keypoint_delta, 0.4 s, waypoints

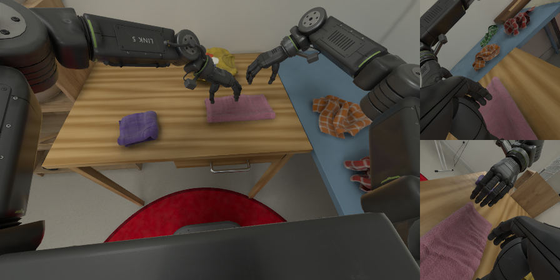R 181 381 495, -11 99 -1, -99 -11 -9, 65, tips 12 0 105, 18 78 105, 4 78 105, -11 79 102, -23 79 90. L 48 382 404, 11 99 2, -99 11 -9, 65, tips 13 0 104, 18 -78 105, 3 -78 105, -10 -79 102, -24 -79 90. Base. Head -6 57. Camera 1264, 0 84 54, 100 0 0

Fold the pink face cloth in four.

R426549496521495501520509501t500500500i500500500m500500500r500500500l500500500 L570548489481492521474508520t500500500i500500500m500500500r500500500l500500500 B500500500 E500499
